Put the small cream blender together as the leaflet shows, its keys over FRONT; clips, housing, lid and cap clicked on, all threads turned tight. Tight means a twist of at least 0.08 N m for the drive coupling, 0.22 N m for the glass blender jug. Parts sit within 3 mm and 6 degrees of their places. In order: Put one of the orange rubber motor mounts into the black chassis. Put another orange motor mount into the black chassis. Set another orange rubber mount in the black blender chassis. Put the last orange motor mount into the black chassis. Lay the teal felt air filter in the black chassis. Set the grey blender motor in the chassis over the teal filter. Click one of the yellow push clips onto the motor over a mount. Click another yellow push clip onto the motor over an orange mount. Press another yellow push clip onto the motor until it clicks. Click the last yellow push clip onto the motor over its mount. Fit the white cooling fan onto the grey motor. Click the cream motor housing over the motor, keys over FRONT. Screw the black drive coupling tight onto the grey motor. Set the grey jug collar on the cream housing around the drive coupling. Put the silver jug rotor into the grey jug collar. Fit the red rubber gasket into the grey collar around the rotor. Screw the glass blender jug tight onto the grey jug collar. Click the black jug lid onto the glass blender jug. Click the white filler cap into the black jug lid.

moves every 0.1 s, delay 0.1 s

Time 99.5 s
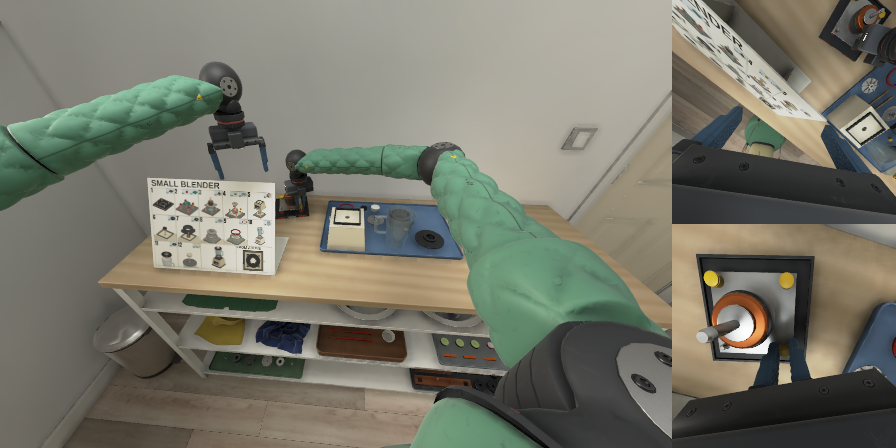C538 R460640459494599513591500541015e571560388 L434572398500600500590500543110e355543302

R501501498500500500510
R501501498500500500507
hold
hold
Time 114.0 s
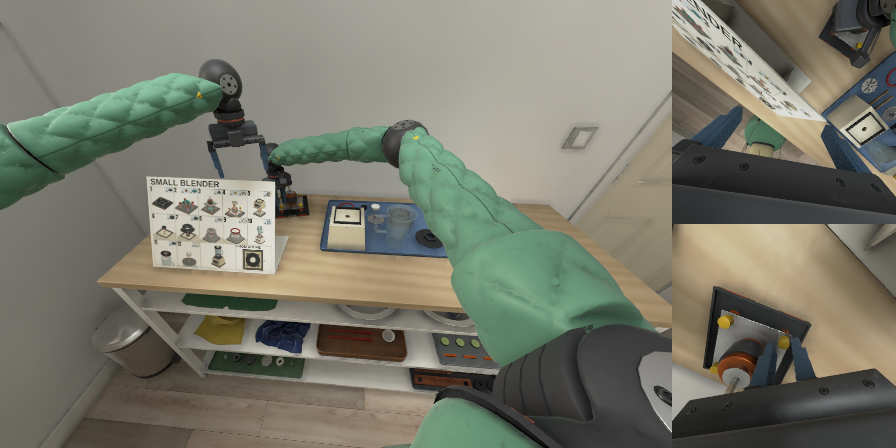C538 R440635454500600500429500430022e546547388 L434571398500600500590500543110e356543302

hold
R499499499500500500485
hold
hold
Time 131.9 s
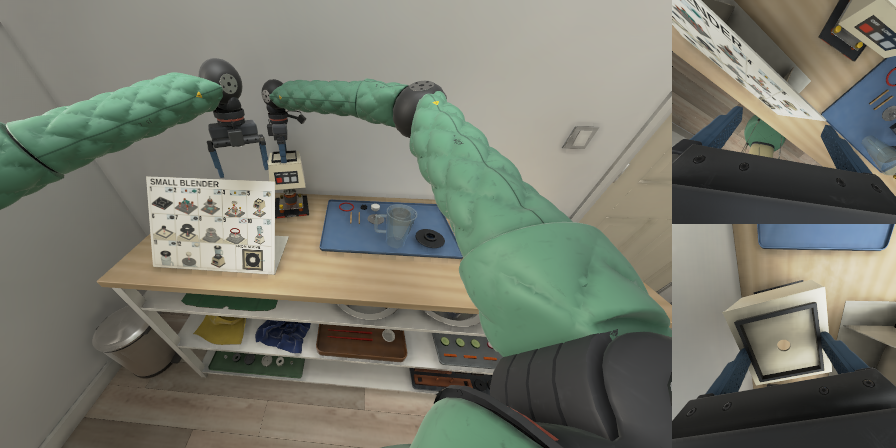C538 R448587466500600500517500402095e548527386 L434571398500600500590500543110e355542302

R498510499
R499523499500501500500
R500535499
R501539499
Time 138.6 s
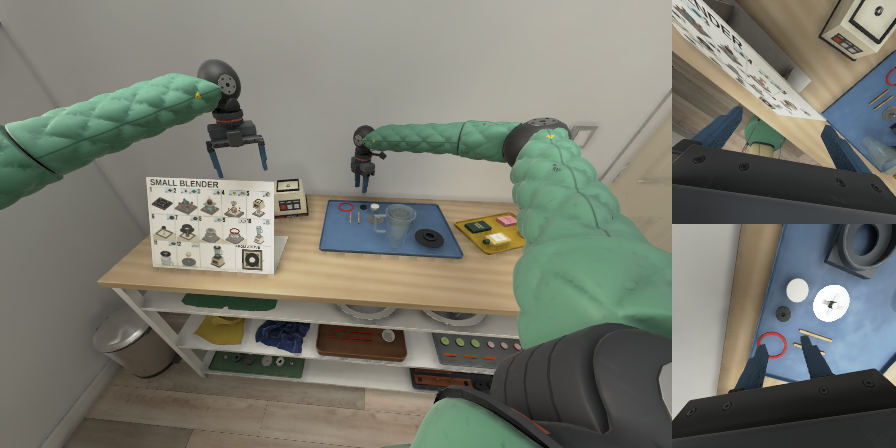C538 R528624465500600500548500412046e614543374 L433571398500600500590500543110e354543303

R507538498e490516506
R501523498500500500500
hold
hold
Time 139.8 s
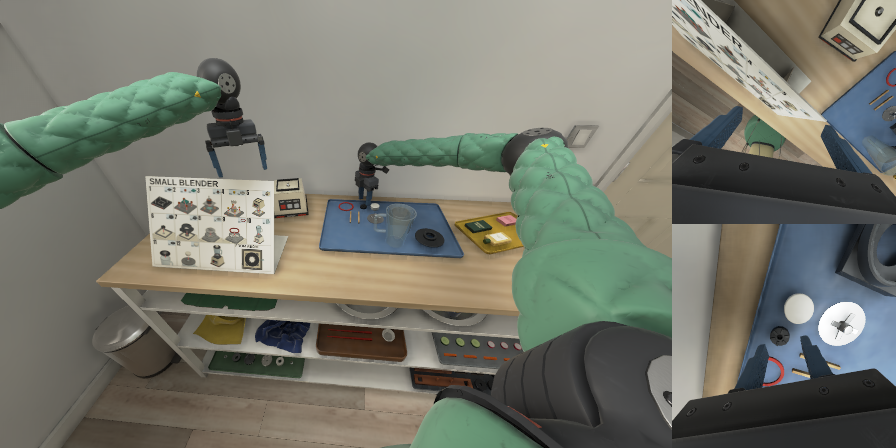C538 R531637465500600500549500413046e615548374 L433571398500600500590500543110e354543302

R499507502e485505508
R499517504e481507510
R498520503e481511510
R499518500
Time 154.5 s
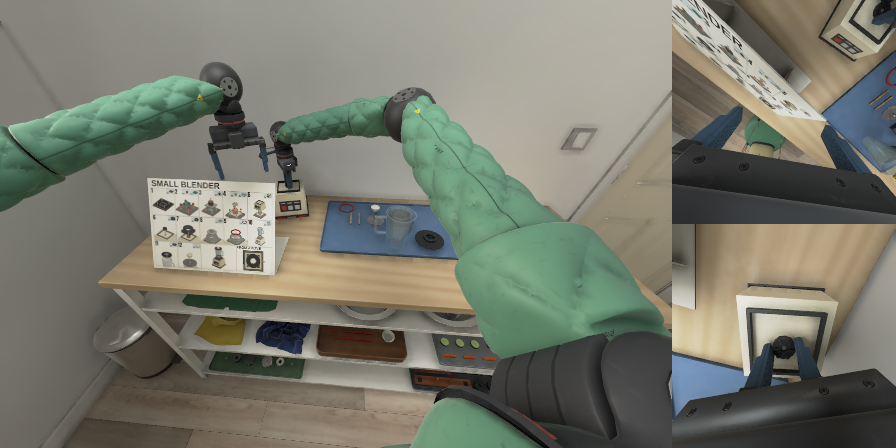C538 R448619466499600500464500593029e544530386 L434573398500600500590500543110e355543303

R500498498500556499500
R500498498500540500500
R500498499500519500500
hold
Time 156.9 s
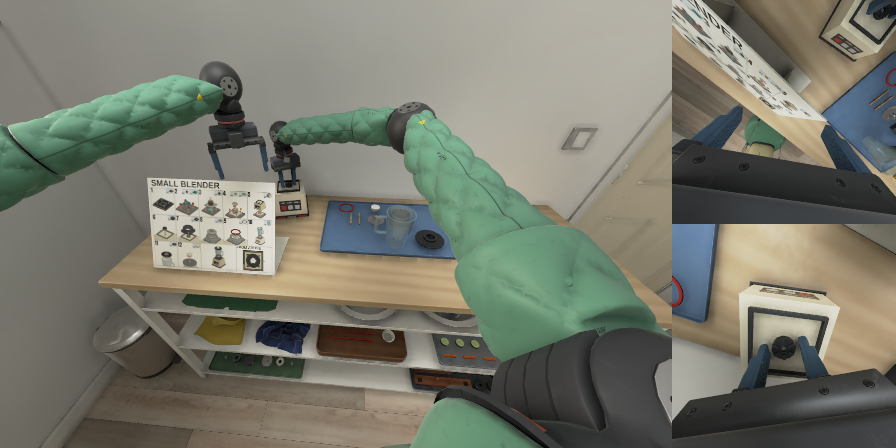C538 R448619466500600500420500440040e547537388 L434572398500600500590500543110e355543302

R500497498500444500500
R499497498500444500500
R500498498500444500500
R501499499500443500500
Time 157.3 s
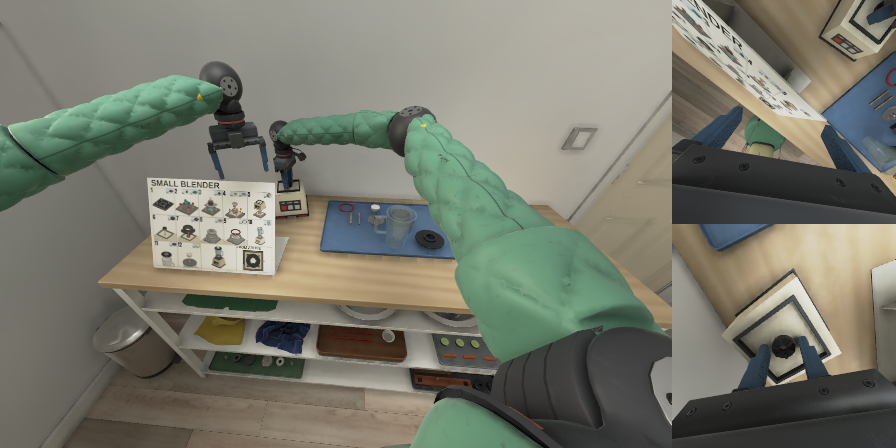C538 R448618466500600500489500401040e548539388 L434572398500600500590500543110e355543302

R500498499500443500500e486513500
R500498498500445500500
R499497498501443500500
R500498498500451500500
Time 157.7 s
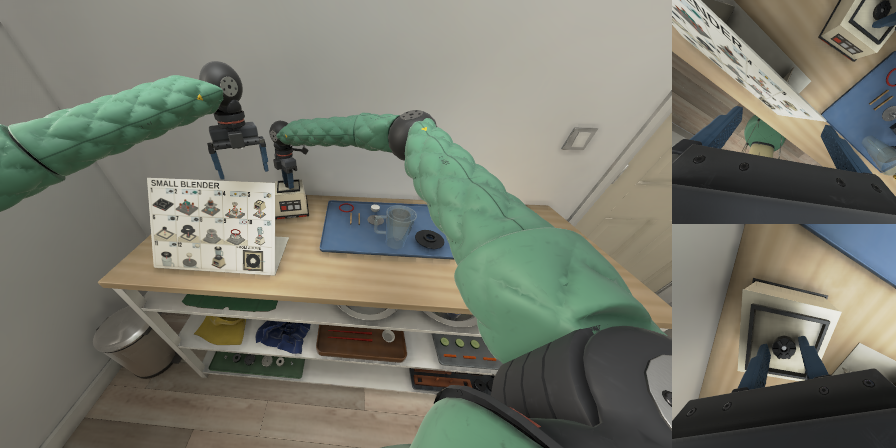C538 R448619466500600500566500424040e548542388 L434572398500600500590500543110e355543302

R500499498500471500500
hold
hold
hold
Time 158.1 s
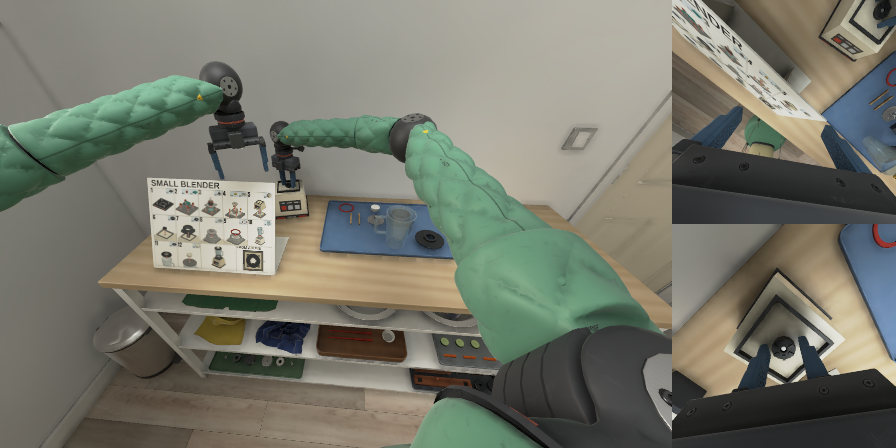C538 R448619466500600500588500452040e549543388 L434572398500600500590500543110e355543302

hold
hold
R499497498
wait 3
R500498498500500500487
hold
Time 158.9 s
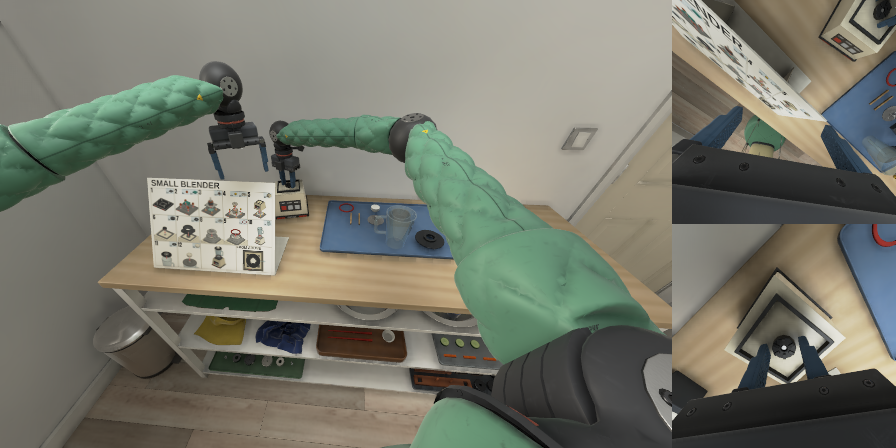C538 R448618466500600500588500452040e549543388 L434572398500600500590500543110e355543302

hold
hold
R500498498500506499500
R500498498500527499500
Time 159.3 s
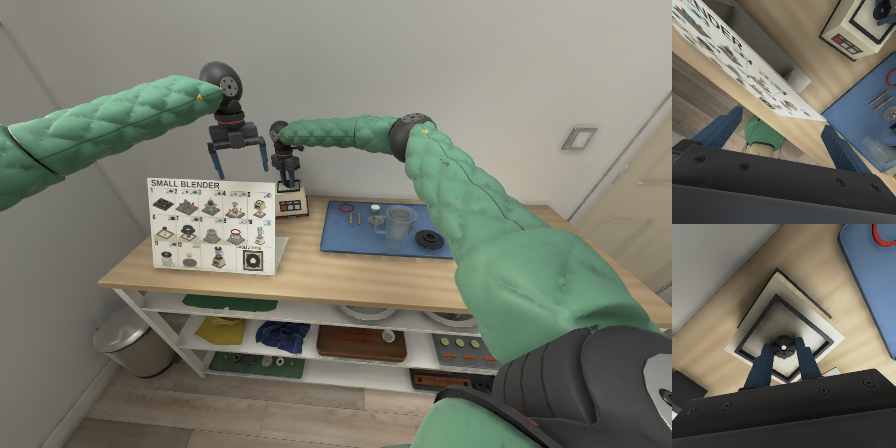C538 R448618466500600500587500452030e549543388 L434572398500600500590500543110e355543302

R500498498500546500500e484502499
R500498498500554500500
R500498498500556500500
R500498498500557500500
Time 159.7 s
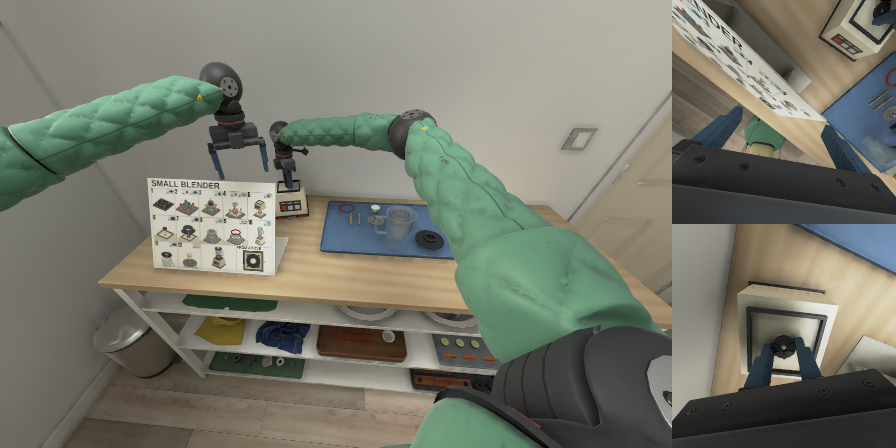C538 R448619466500600500540500408030e548541388 L434573398500600500590500543110e355543302

R500498498500557500500
R500498498500556499500
R500498498500557500500e481503500
R500498498500555500500
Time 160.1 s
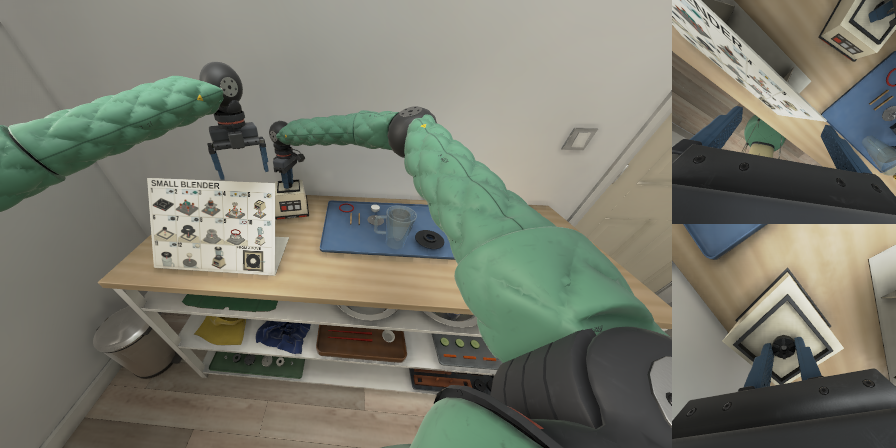C538 R448619466500600500460500408030e548540388 L434573398500600500590500543110e355543302

R500498498500557500500
R500498498500556500500
R500499497500557500500e482502499
R500499497500556500500
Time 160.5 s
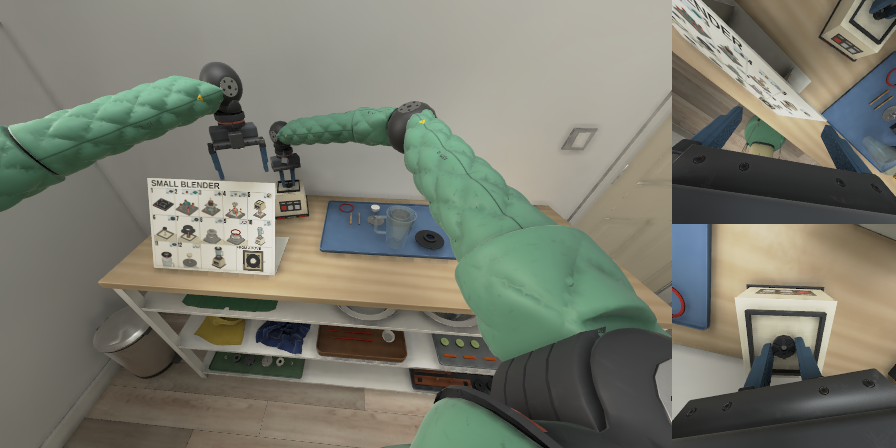C538 R448619466500600500405500467030e547537387 L434573398500600500590500543110e355543302

R500499497500556500500
R500499497500556500500
R499499497500557500500
R499499497500556500500
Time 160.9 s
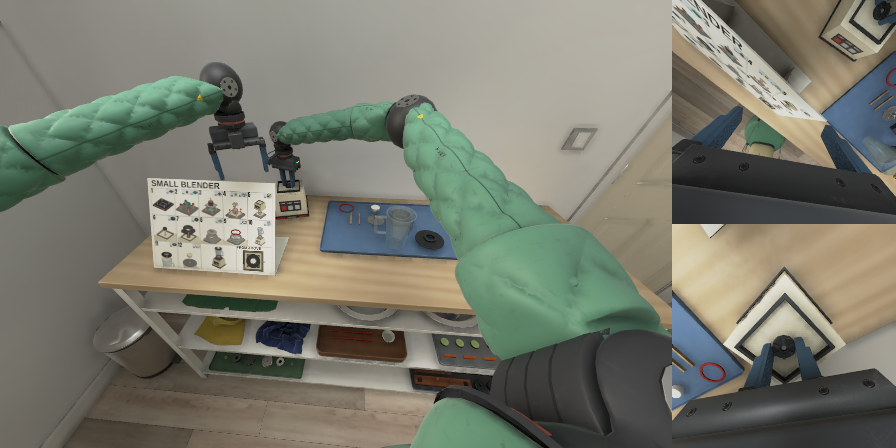C538 R448619466500600500412500547030e546533387 L434573398500600500590500543110e355543302

R499499497500556500500e480504499
R499499498500557500500
R499499498500556500500
R499499498500556500500e480503498
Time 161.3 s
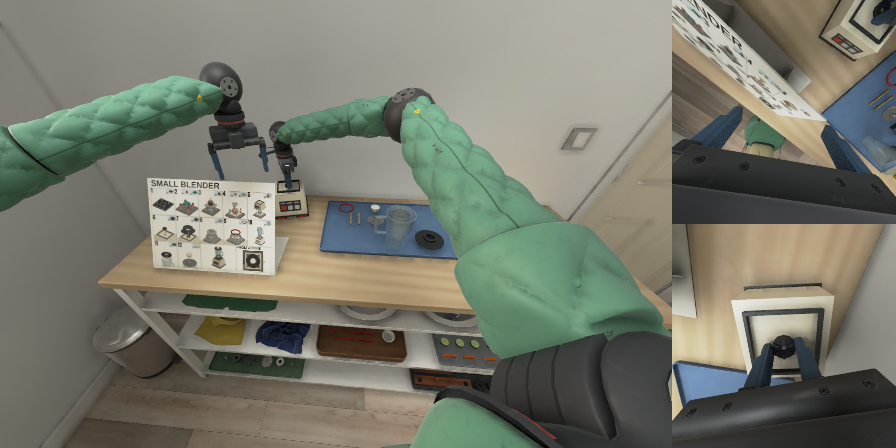C538 R448619466500600500474500597030e543530386 L434573398500600500590500543110e355543302

R499499498500550500500
R499499498500529500500
R500498498500510500500
hold
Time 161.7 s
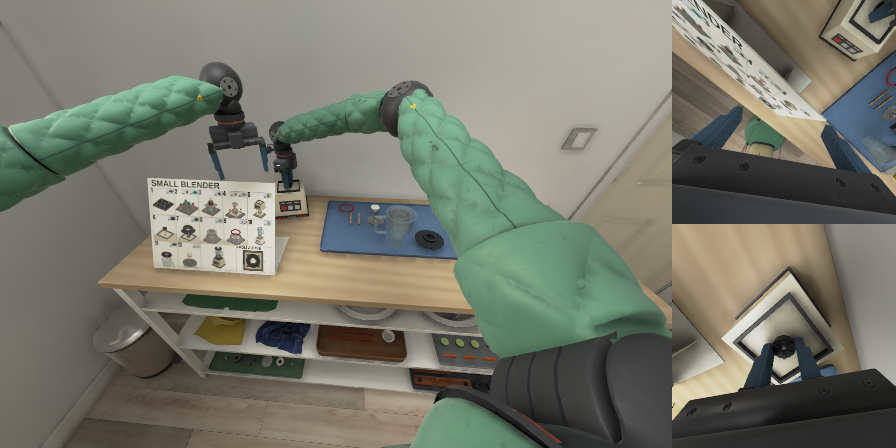C538 R448619466500600500530500595030e541527385 L434572398500600500590500543110e355543303

hold
R499498498500500500510
hold
hold
hold
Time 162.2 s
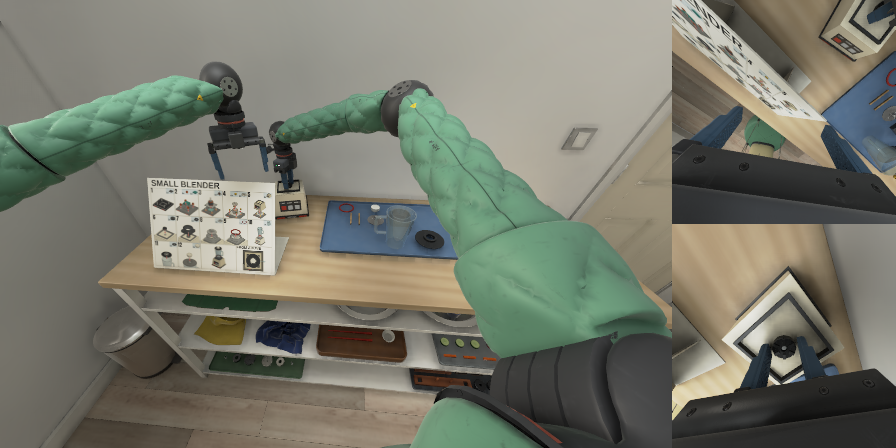C538 R448619466500600500530500595040e541526385 L434572398500600500590500543110e355543302

R500498498500492501500e493520503
R500499498500470501500e502542508
R501499499500451500500e506560510
R502500499500444499500e501551506
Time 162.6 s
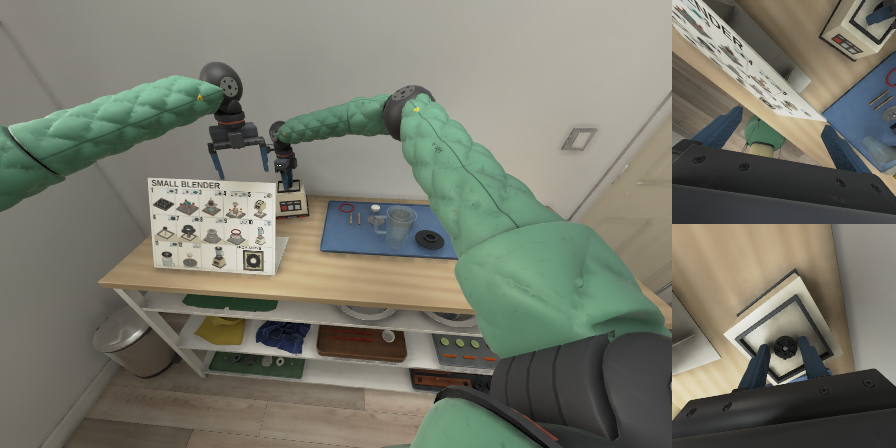C538 R448618466500600500512500599040e545531387 L434572398500600500590500543110e356543303

R501499499501444500500
R500498498501445500500
R499497498500445500500
R499498498500446500500
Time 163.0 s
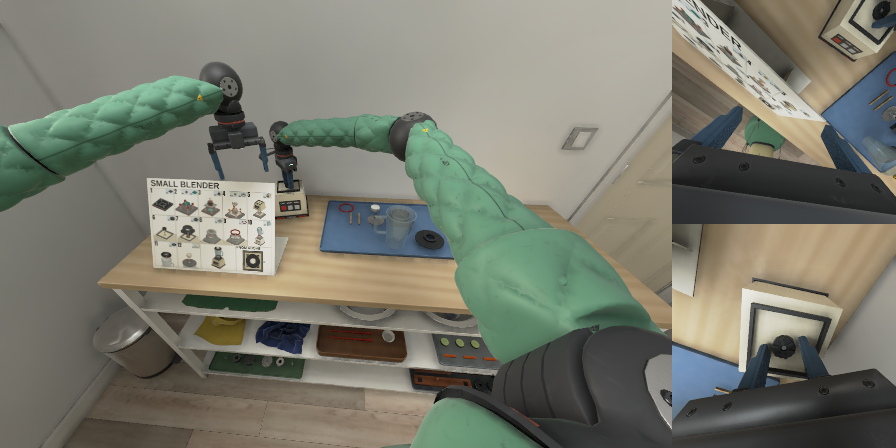C538 R448619466500600500436500577040e549543388 L434573398500600500590500543110e355543302

R499499498500446500500
R500499499500444500500
R500498499500444500500
R500498498501446500500
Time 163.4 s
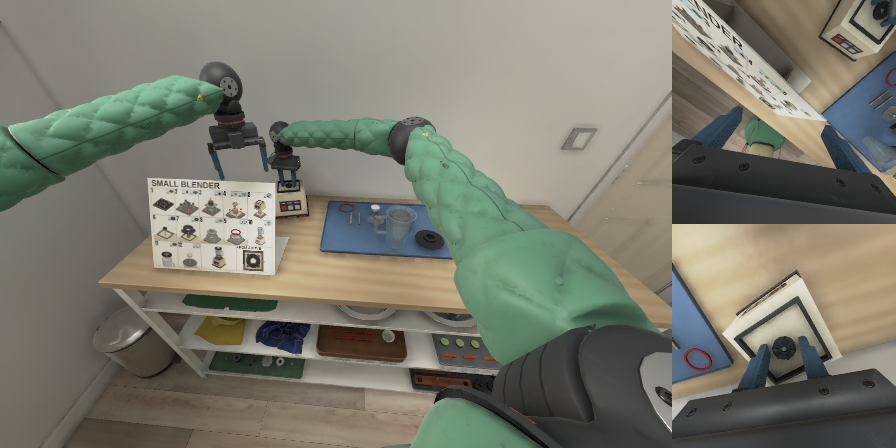C538 R448619466500600500400500507040e549546389 L434573398500600500590500543110e355543302

R499498498501446500500e485509500
R499498498500444500500
R499498498500444500500
R500498498500446500500
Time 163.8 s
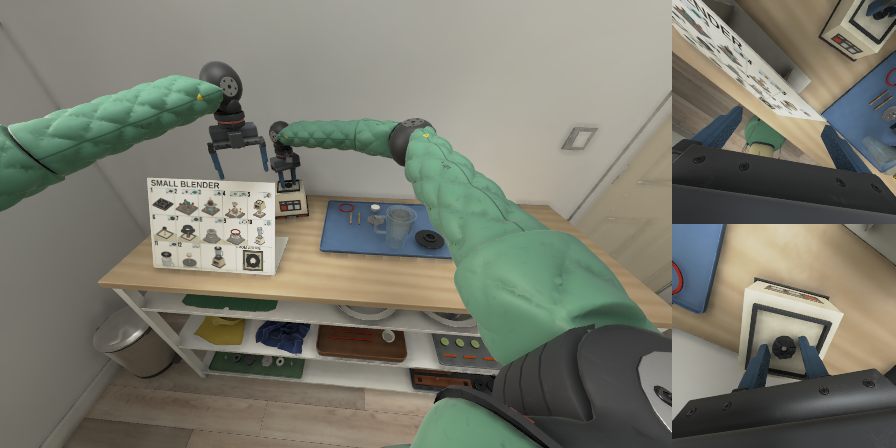C538 R448619466500600500426500432040e549546389 L434572398500600500590500543110e355543302

R501498498500444500500
R500498499500445500500
R500498499500446500500
R499498498500446500500e483508500
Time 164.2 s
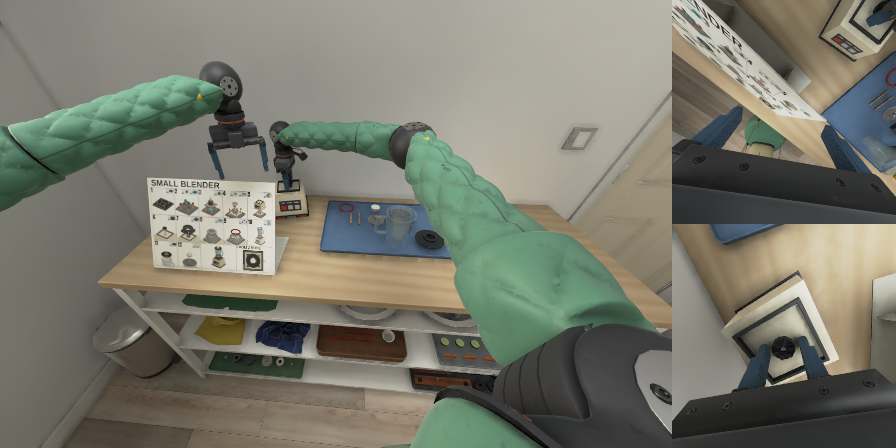C538 R448619466500600500498500400040e550548389 L434572398500600500590500543110e355543302

R500498498500446500500
R499498498501444500500
R500499498500445500500
R500498498500444500500
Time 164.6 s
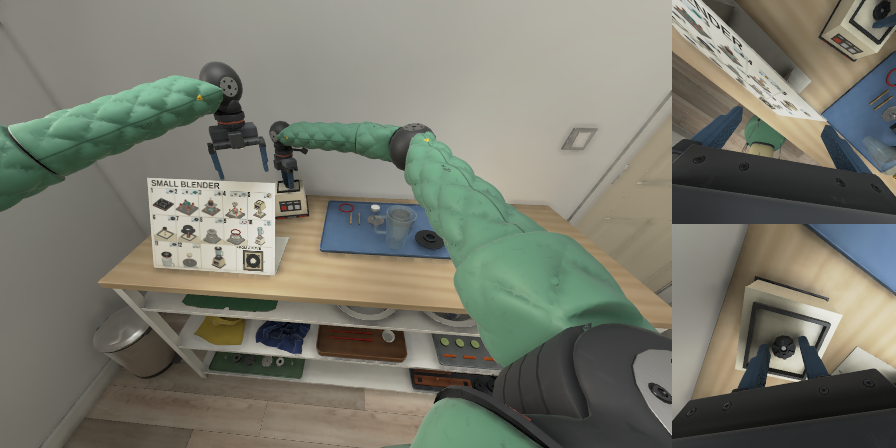C538 R448619466500600500570500428040e550549389 L434572398500600500590500543110e355543302

R500498499500451500500
R500498499500471500500
hold
hold
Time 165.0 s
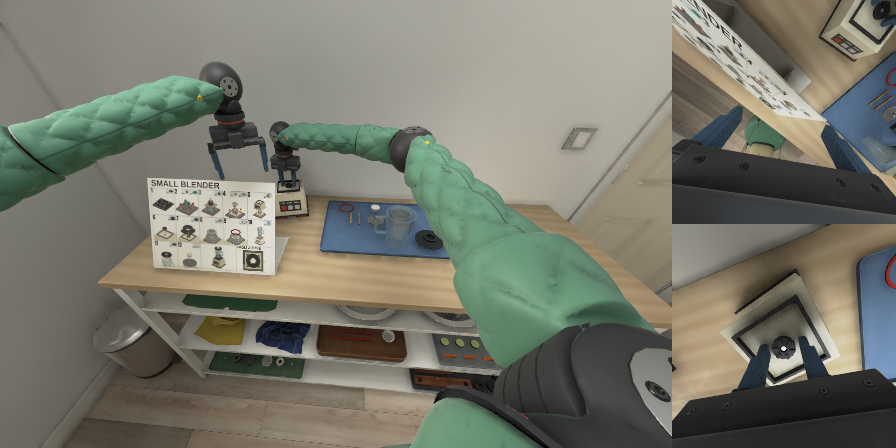C538 R448619466500600500599500485040e550551389 L434573398500600500590500543110e355543302

R500498498501500500497
R500498498
hold
R499498498500500500497
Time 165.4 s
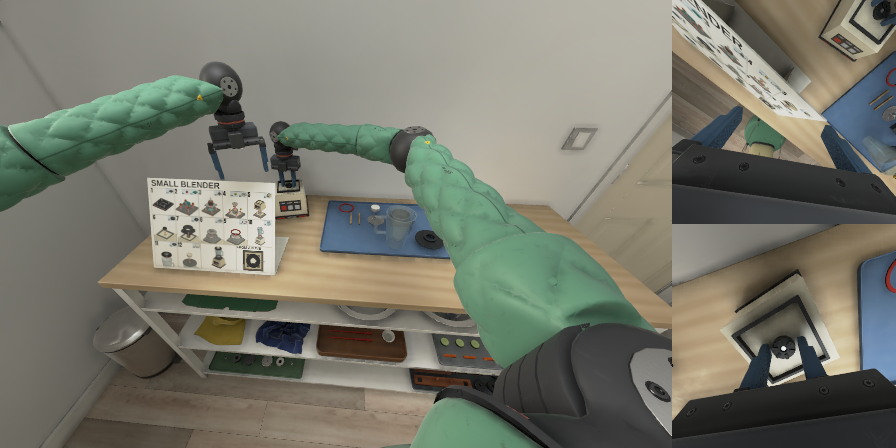C538 R448619466500600500599500487037e551551389 L434572398500600500590500543110e355543302

hold
R500498498500500499497
hold
R500497498500500500497
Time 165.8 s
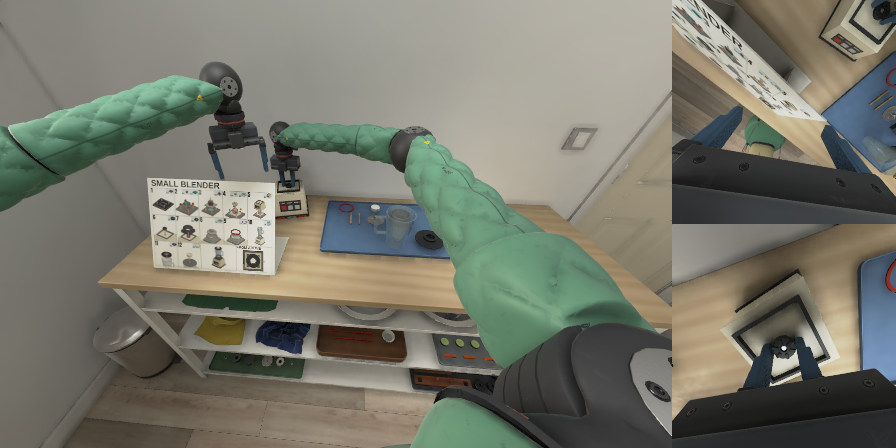C538 R448619466500600500599500487031e550551389 L434572398500600500590500543110e355543302

hold
R500498499500500500497
hold
hold
R500498498500501500500
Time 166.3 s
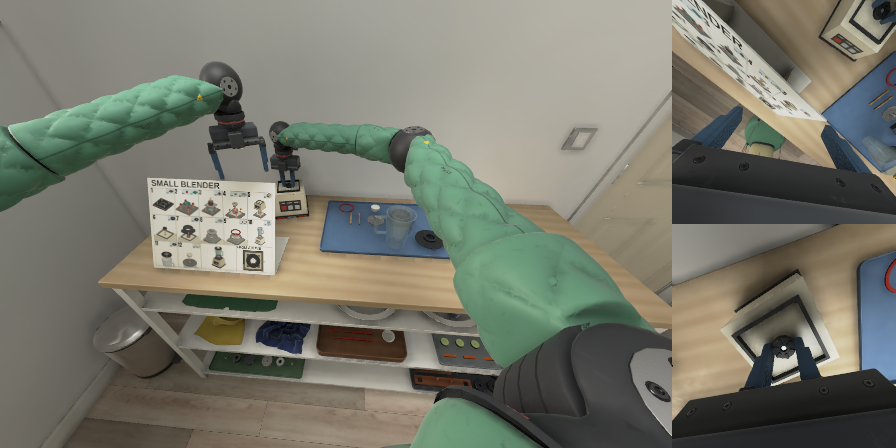C538 R448619466500600500599500487029e550551389 L434572398500600500590500543110e355543302

R500498498500517500500
R500498498500539500500e485502499
R500498498500553500500
R500498498500557500500
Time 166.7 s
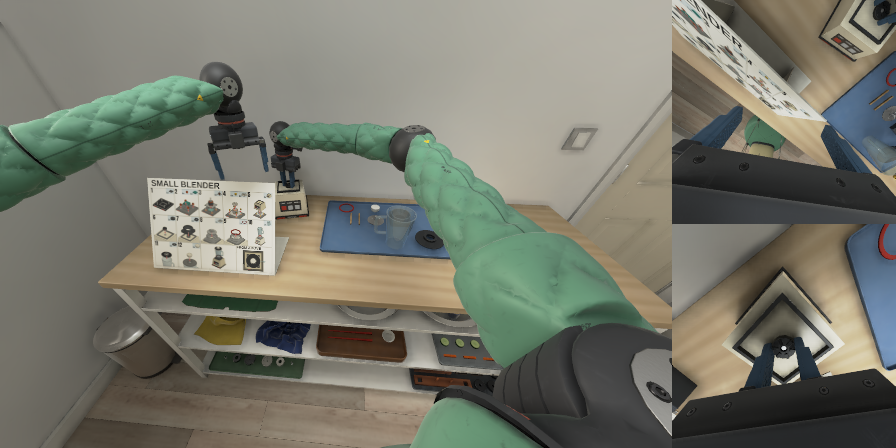C538 R448619466500600500588500452029e550550389 L434573398500600500590500543110e355543302

R500498498500556500500
R500498498500557500500
R500498498500557500500
R500498498500557500500
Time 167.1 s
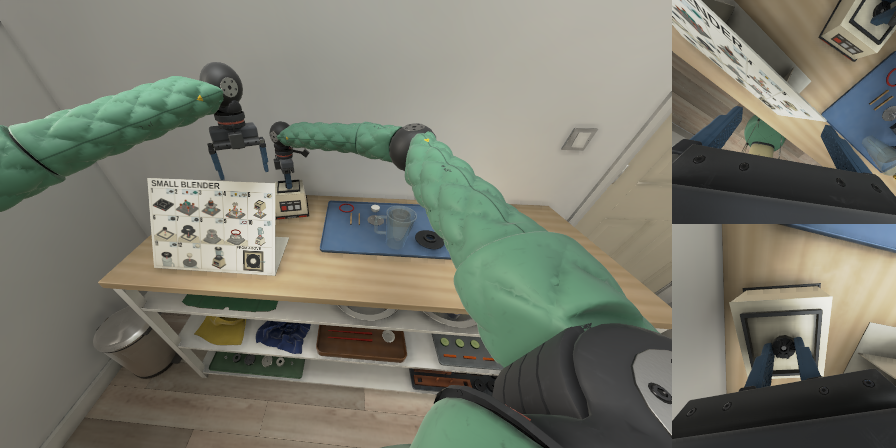C538 R448619466499600500525500403029e550549389 L434573398500600500590500543110e355543302

R500498498500558499500e481502499
R500498498500557500500
R500498498500556500500
R500498498499557500500
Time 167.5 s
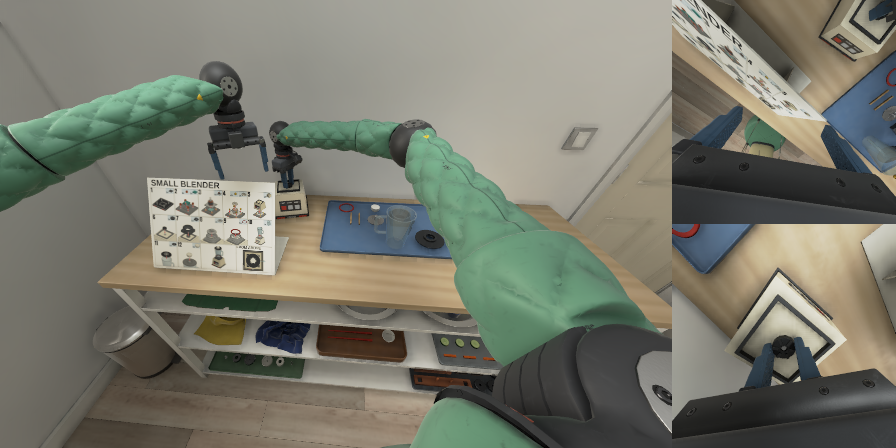C538 R448619466500600501444500417029e550547389 L434572398500600500590500543110e355543302

R500498497500557500500
R500498497500557500500
R500498497500556500500
R500498497500556500500e482503500
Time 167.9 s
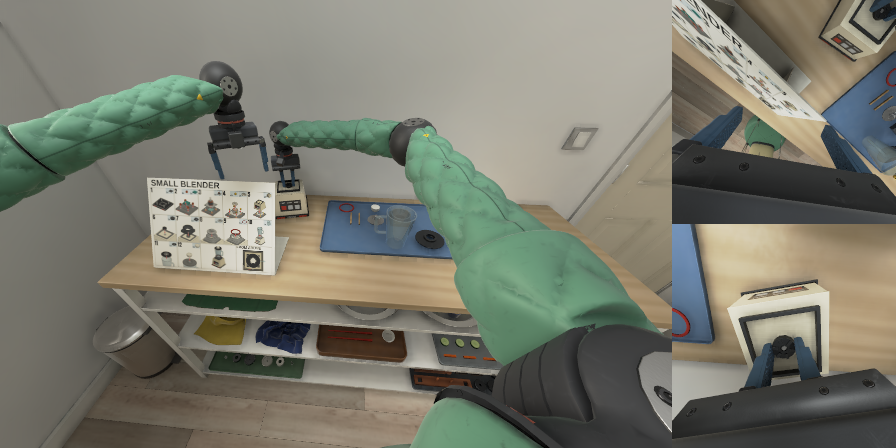C538 R448619466500600500401500486029e550546388 L434572398500600500590500543110e355543302

R499498497500556500500
R499498497500556500500
R499498497500557500500
R499498498500555500500
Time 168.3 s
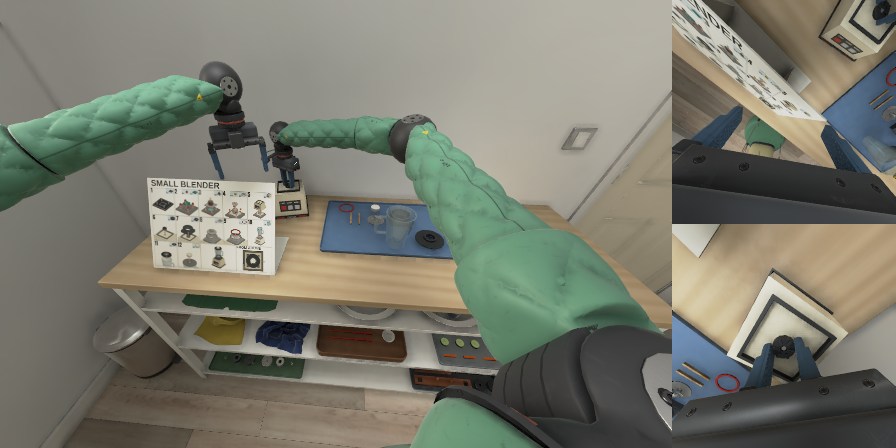C538 R448619466500600500423500563029e549544388 L434572398500600500590500543110e355543302

R499498498500556500500e482503499
R499498498500549500500
R500498498500539500500
R501498498500524500500
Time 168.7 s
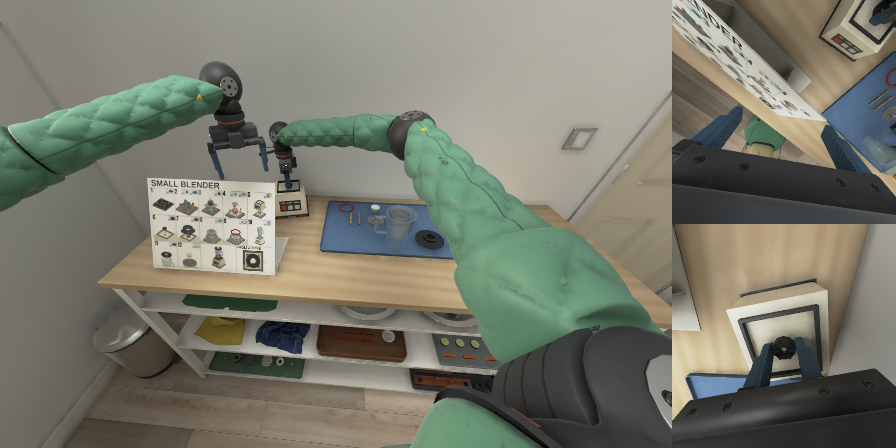C538 R448619466500600500486500599032e548542388 L434572398500600500590500543110e355543302

R501498498500511500500
hold
R500498498500501500508
R500498498500500500510
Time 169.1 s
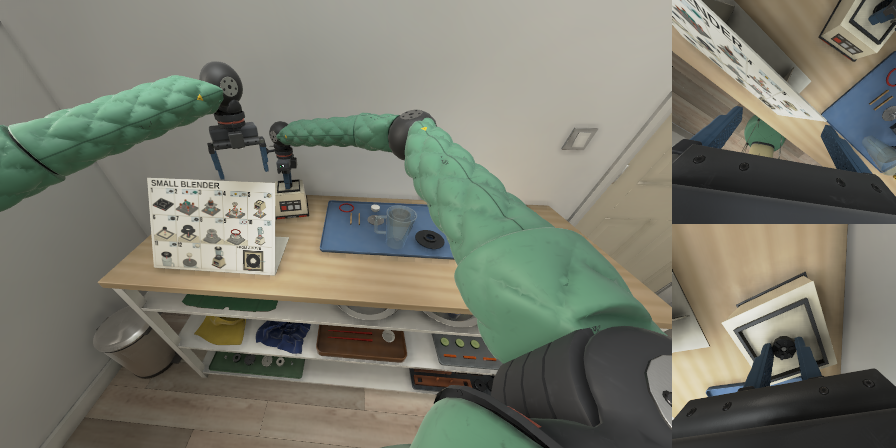C538 R448619466500600500501500600031e548541388 L434572398500600500590500543110e355543302

R500498498500500500509
hold
R500489498500499500500
R501476498500498500500
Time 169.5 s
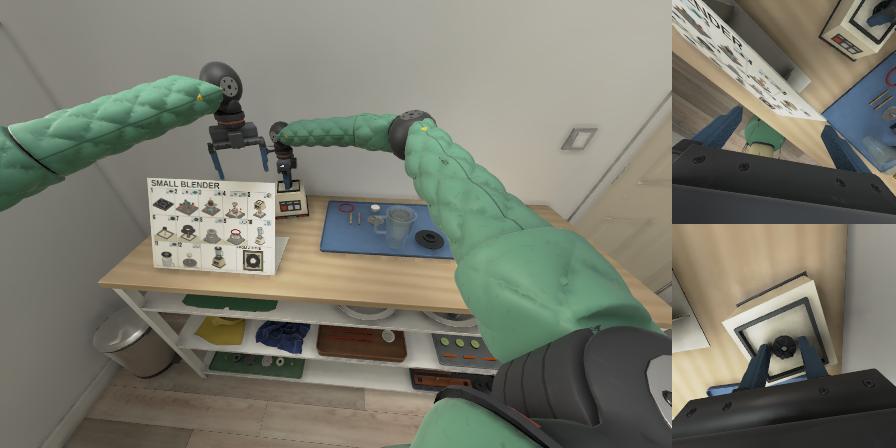C538 R448619466500600500501500600040e548541388 L434572398500600500590500543110e355543302

R511468496500488500500
R523469493500474500500
R533480492500464500500
R538492492500459500540
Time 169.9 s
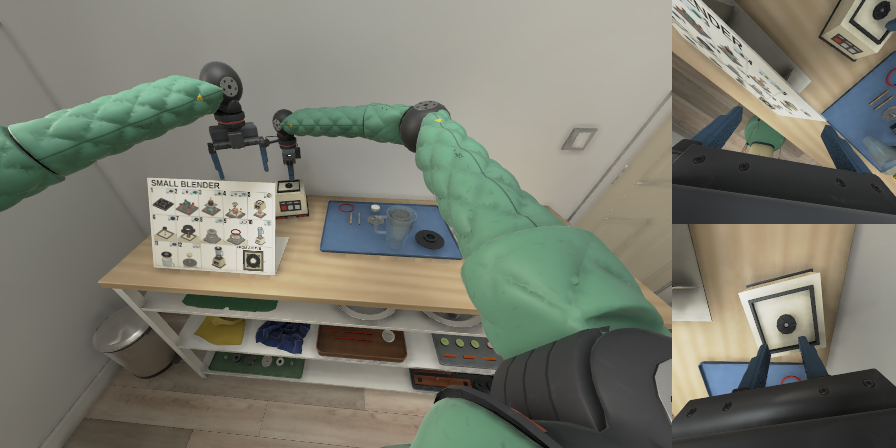C538 R455607465500600500475500597040e555537388 L434572398500600500590500543110e356543302

R538502492500458499540
R537504492500458499540e525507498
R538503491500457500540
R538502490500457500532
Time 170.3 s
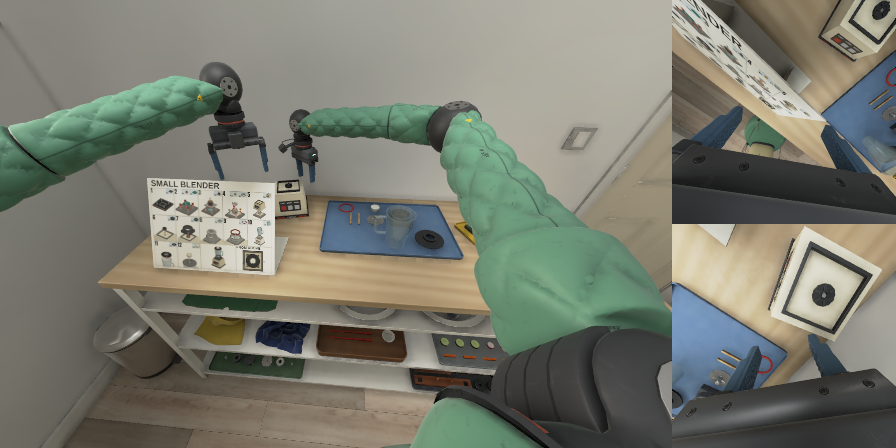C538 R471609462500600500424500565076e571537387 L434573398500600500590500543110e355543302

R538502490500457500500
R538503491500457500500
R538503492500458500500
R537503491500458499500e523507494
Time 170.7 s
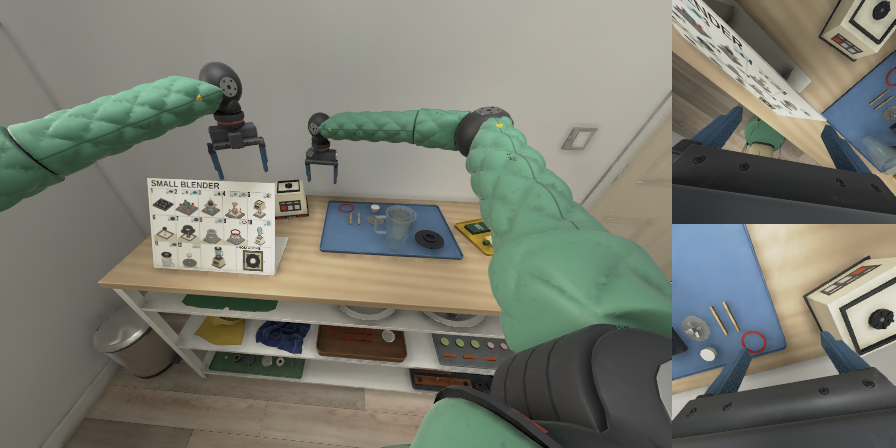C538 R487610459499600500400499507097e588539384 L434572398500600500590500543110e355543302

R537503491500457499500
R537502491500457500500
R538503491499458500500
R538502491500458500500
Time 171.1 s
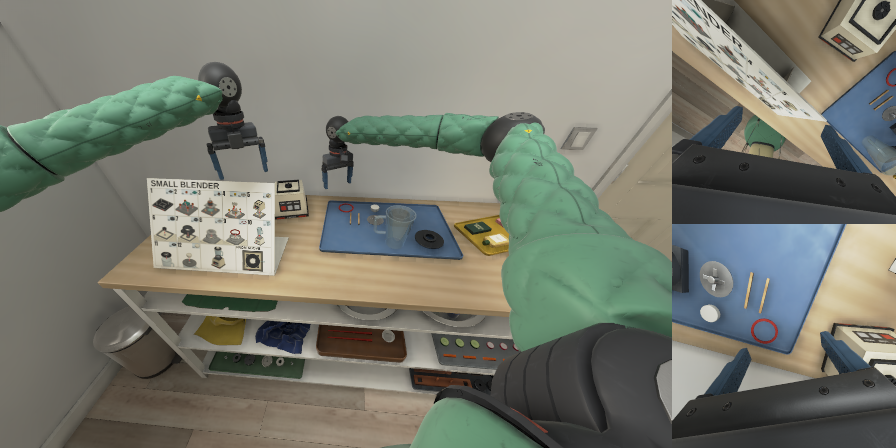C538 R503612456500600500415500447097e603541379 L434573398500600500590500543110e354543302

R538503491500457500500e522508491
R538503492500457499500e521505490
R537502492500457499500
R537502491500457500500
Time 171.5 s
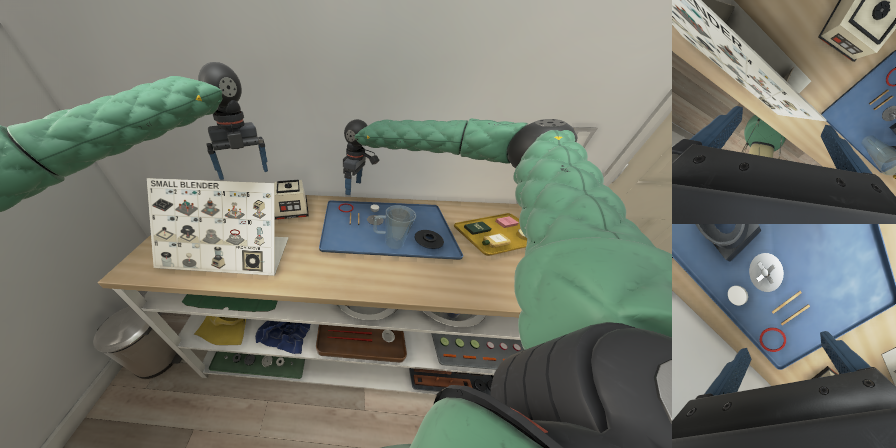C538 R519614453500600500462500407097e616543373 L433572398500600500590500543110e354543302

R539503491500457500500
R538503491500458500500
R537502491500458500500e519506488
R537502491500458500500e517503488
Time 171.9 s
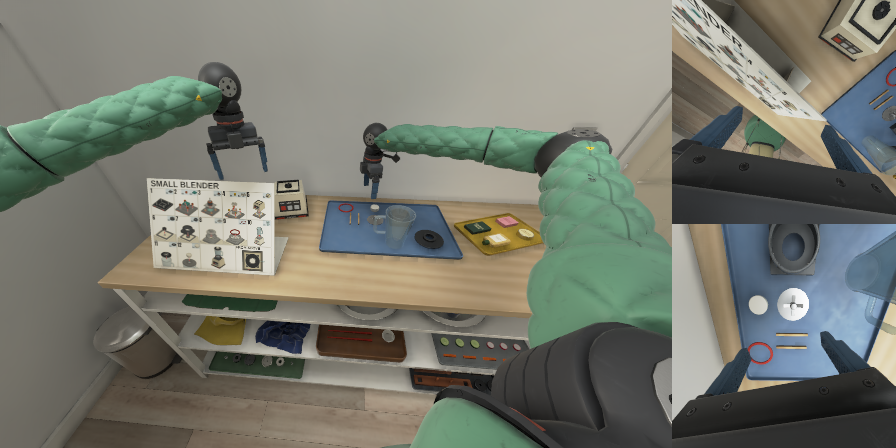C538 R536616450500600500524501403097e629546366 L433572398500600500590500543110e354544302

R537502491500458499500
R537503491500458499500
R538502492500457500500
R539504492499456500500
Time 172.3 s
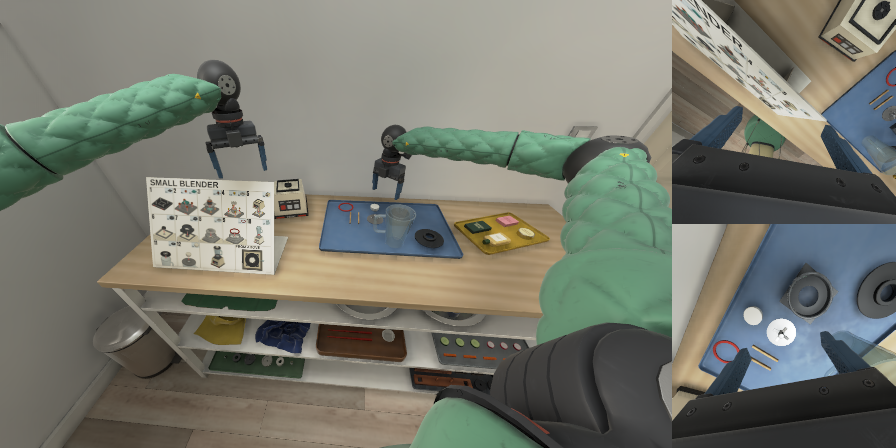C538 R551617447500600501576501435097e640547358 L433571398500600500590500543110e354543302

R536510491500459499500e513506489
R533521492500462499500e511507490
R522528494500474500500e504506496
R510531497
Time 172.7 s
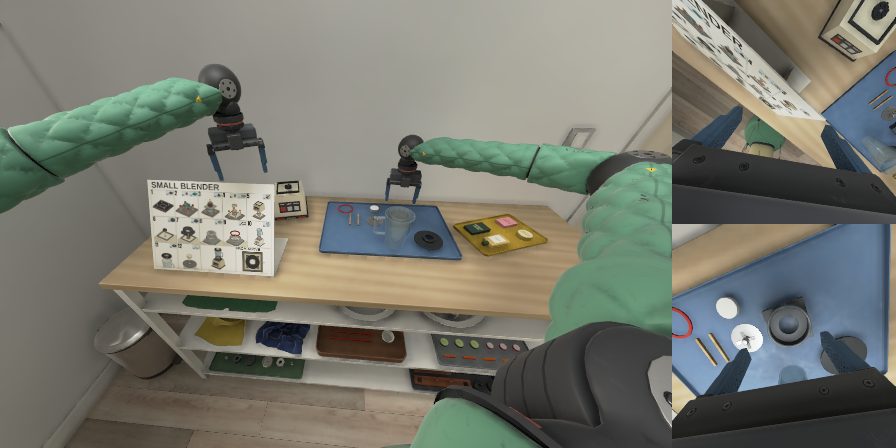C538 R566626444500600500599500487097e649552350 L433573398500600500590500543110e353544303

R501519499500498500500
hold
hold
hold
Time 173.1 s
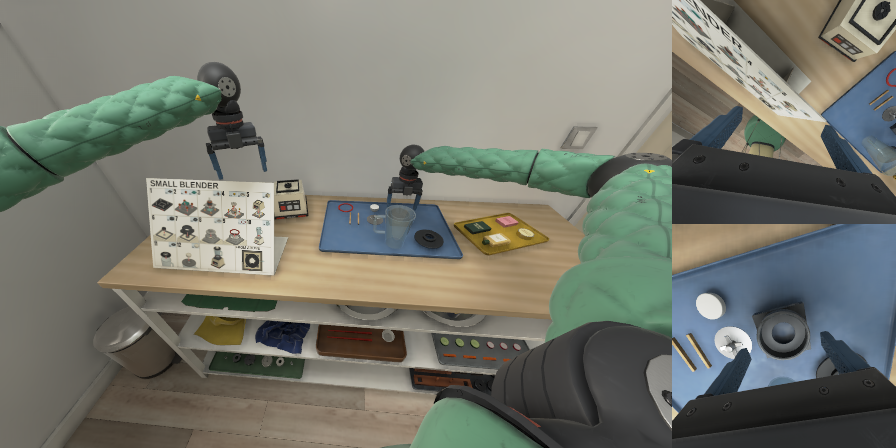C538 R567632444500600500600500492097e650553349 L433572398500600500590500543110e354544302

hold
R499498499
hold
R498499500
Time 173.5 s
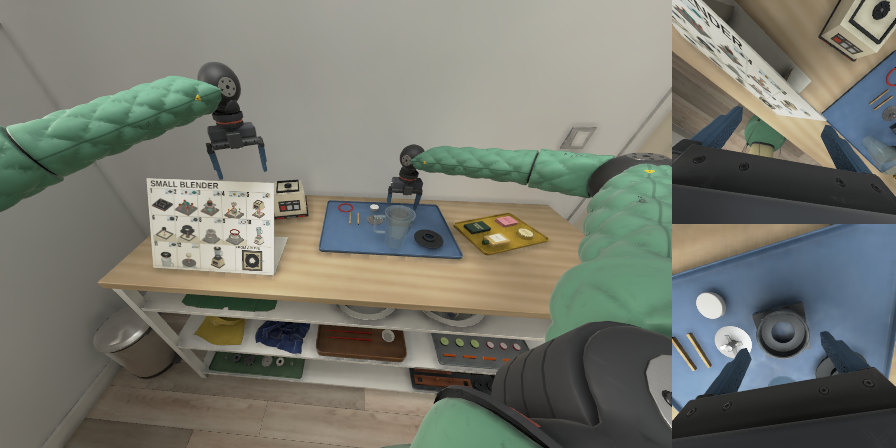C538 R567632444500600500600500492097e650553349 L433572398500600500590500543110e353543303

hold
hold
hold
R500504498500499500500
R500511498
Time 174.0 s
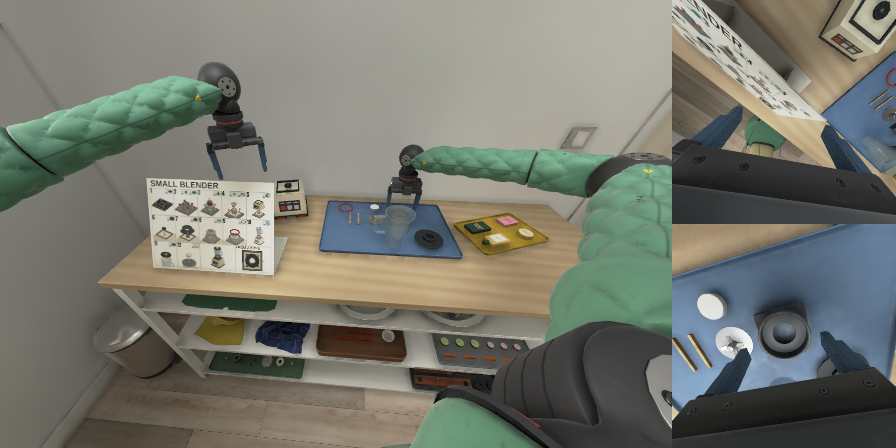C538 R567632444500600500600500492097e649553349 L433572398500600500590500543110e354543302

R500516498
R500517499
R499515499
R499511498
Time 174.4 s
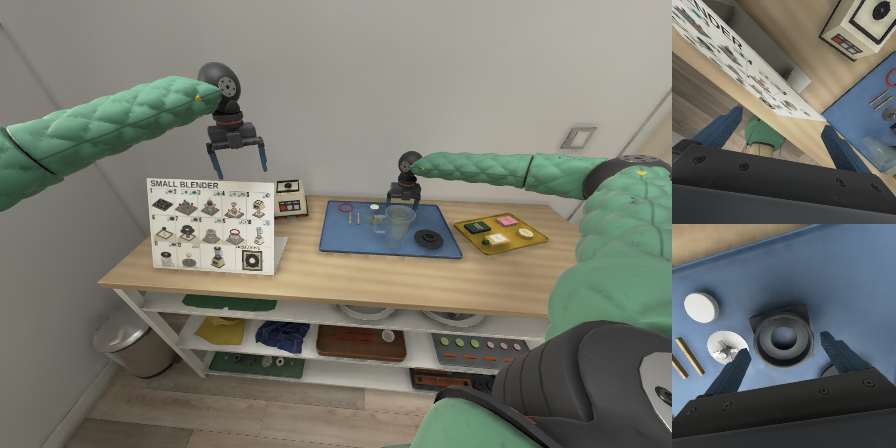C538 R567639444500600500600500493097e649554350 L433572398500600500590500543110e354544302

R500505498
R500500498501499500500
hold
hold
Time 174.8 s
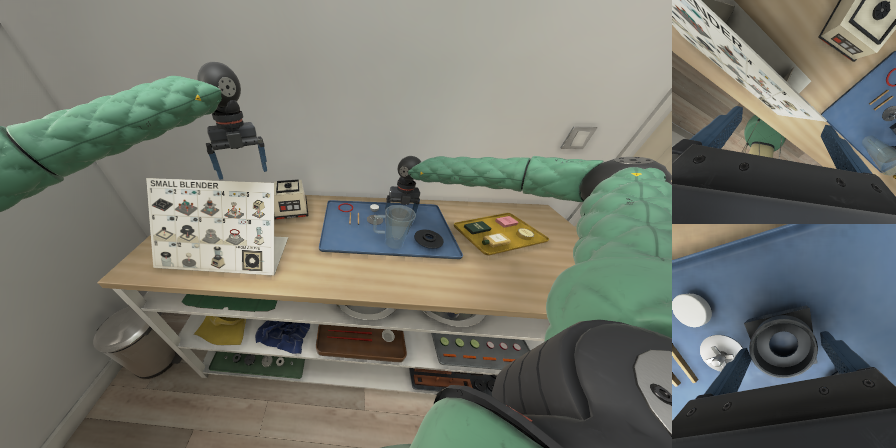C538 R567643444500600500600500493097e648555350 L433572398500600500590500543110e354543302

R499498499500500500482
hold
hold
hold
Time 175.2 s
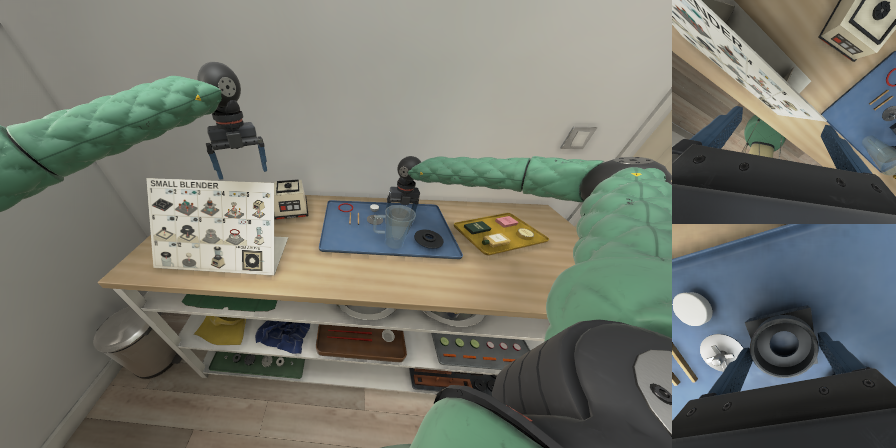C538 R567643444500600500600500493083e648555350 L433572398500600500590500543110e354543302

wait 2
R500497499500500500496
R500495499
R499484499
R495472499
